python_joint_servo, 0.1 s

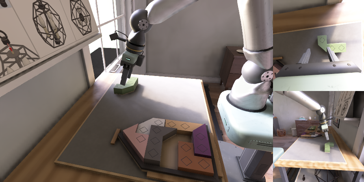R joints -16 20 3 98 -7 46 26, 576 170 94, 29 3 -96, -3 -100 -4, 57. Torso joints 345. Base. Camera 394 724 392, 21 -83 -53, -97 -23 -2
arm.servo_j([-0.287, 0.340, 0.059, 1.712, -0.124, 0.807, 0.446])
arm.gripper.move(0.057)
torso.move(0.345)
base.move(0.000, 0.000, 0.000)

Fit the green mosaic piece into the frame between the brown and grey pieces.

arm.servo_j([-0.274, 0.390, 0.043, 1.660, -0.143, 0.834, 0.430])
